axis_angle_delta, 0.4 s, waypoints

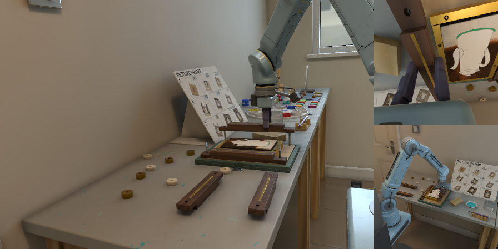R 409 -273 89, 0 0 -100, 0 100 0, 29. Base. Camera 203 691 304, 44 -87 -20, -90 -43 -7

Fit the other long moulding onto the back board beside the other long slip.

position: 0.0 0.0 -2.2; gripper: 0.0
base: 0.0 0.0 0.0
